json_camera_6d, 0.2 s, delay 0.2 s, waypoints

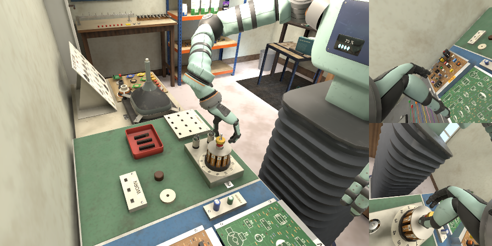R 124 41 681, -2 81 59, 86 31 -39, 33, tips 13 16 104, 20 61 105, 5 61 105. L 259 91 300, -2 81 59, 90 -24 36, 81, tips 13 10 103, 18 -89 104, 3 -90 105. Base. Camera 562, 2 -81 -59
{"right": {"position": [0.124, 0.041, 0.681], "rotation": [0.502, -0.502, 0.705, 0.865, 0.313, -0.393], "gripper": 0.033, "thumb": [0.013, 0.016, 0.104], "index": [0.020, 0.061, 0.105], "middle": [0.005, 0.061, 0.105]}, "left": {"position": [0.259, 0.091, 0.300], "rotation": [-0.427, -0.541, 0.724, 0.904, -0.238, 0.355], "gripper": 0.081, "thumb": [0.013, 0.010, 0.103], "index": [0.018, -0.089, 0.104], "middle": [0.003, -0.090, 0.105]}, "base": [0.000, 0.000, 0.000]}

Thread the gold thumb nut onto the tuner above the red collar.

{"right": {"position": [0.104, 0.048, 0.672], "rotation": [0.503, -0.507, 0.700, 0.864, 0.310, -0.396], "gripper": 0.031, "thumb": [0.014, 0.018, 0.104], "index": [0.020, 0.062, 0.105], "middle": [0.005, 0.061, 0.105]}, "left": {"position": [0.258, 0.091, 0.299], "rotation": [-0.428, -0.542, 0.724, 0.904, -0.239, 0.355], "gripper": 0.081, "thumb": [0.013, 0.010, 0.103], "index": [0.018, -0.089, 0.104], "middle": [0.003, -0.090, 0.105]}, "base": [0.000, 0.000, 0.000]}
